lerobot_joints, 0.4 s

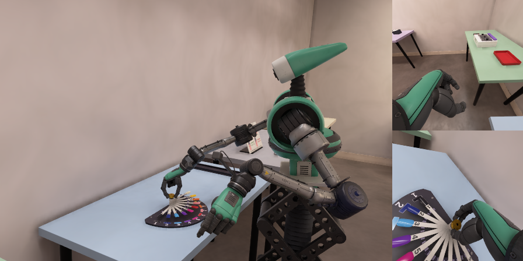R joints 60 14 -80 80 25 -66 65, 532 57 74, -2 1 -100, 99 15 -2, 20, tips 15 30 124, 24 65 125, 6 65 125, -10 42 57, -22 42 51. L joints -39 22 58 135 24 -74 84, 261 583 220, 54 1 -84, 5 -100 2, 21, tips 15 -22 124, 15 -72 125, 7 -44 74, -9 -40 66, -21 -39 60. Torso joints 291. Base. Camera 65 1428 677, 25 -95 -20, -96 -27 4
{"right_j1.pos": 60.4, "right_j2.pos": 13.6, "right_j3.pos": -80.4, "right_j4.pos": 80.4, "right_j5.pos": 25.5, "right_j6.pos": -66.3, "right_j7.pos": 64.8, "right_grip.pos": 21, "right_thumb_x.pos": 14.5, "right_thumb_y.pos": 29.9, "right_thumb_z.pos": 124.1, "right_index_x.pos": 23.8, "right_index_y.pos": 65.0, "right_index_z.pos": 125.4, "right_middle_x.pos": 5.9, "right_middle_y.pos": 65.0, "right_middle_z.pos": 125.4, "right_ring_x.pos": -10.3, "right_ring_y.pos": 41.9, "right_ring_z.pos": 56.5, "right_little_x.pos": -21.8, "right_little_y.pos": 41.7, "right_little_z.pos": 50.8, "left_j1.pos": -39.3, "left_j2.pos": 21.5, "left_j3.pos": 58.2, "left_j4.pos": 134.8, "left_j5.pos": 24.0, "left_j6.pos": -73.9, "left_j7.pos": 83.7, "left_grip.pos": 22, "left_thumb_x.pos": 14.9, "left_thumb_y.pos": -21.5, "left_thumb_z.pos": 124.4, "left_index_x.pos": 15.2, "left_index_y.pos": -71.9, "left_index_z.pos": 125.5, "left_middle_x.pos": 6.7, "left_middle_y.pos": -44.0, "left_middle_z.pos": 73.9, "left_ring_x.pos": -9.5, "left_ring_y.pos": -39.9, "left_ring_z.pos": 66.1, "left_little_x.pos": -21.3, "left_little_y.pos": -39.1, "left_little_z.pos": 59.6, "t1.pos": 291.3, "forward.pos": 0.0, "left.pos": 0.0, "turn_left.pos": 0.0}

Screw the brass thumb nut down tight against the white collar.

{"right_j1.pos": 58.8, "right_j2.pos": 4.1, "right_j3.pos": -78.4, "right_j4.pos": 72.6, "right_j5.pos": 16.9, "right_j6.pos": -84.3, "right_j7.pos": 87.8, "right_grip.pos": 21, "right_thumb_x.pos": 14.0, "right_thumb_y.pos": 29.3, "right_thumb_z.pos": 124.1, "right_index_x.pos": 23.7, "right_index_y.pos": 65.8, "right_index_z.pos": 125.3, "right_middle_x.pos": 5.9, "right_middle_y.pos": 66.5, "right_middle_z.pos": 125.3, "right_ring_x.pos": -10.6, "right_ring_y.pos": 41.8, "right_ring_z.pos": 56.7, "right_little_x.pos": -21.4, "right_little_y.pos": 41.7, "right_little_z.pos": 50.6, "left_j1.pos": -39.4, "left_j2.pos": 21.4, "left_j3.pos": 58.2, "left_j4.pos": 135.0, "left_j5.pos": 23.8, "left_j6.pos": -73.8, "left_j7.pos": 83.7, "left_grip.pos": 23, "left_thumb_x.pos": 15.0, "left_thumb_y.pos": -21.4, "left_thumb_z.pos": 124.4, "left_index_x.pos": 15.2, "left_index_y.pos": -71.8, "left_index_z.pos": 125.5, "left_middle_x.pos": 6.7, "left_middle_y.pos": -44.0, "left_middle_z.pos": 74.1, "left_ring_x.pos": -9.5, "left_ring_y.pos": -39.9, "left_ring_z.pos": 66.3, "left_little_x.pos": -21.1, "left_little_y.pos": -39.2, "left_little_z.pos": 59.7, "t1.pos": 291.9, "forward.pos": 0.0, "left.pos": 0.0, "turn_left.pos": 0.0}
